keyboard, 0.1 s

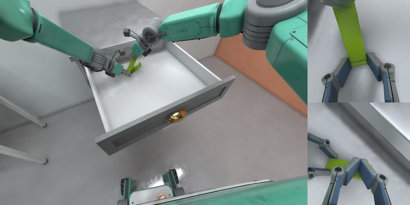R -115 373 593, -55 73 41, 48 -12 87, 0. L -149 450 547, 39 77 51, 80 0 -60, 29. Base. Camera 466, 0 80 61, 100 0 0

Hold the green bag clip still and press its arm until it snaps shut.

L> x4
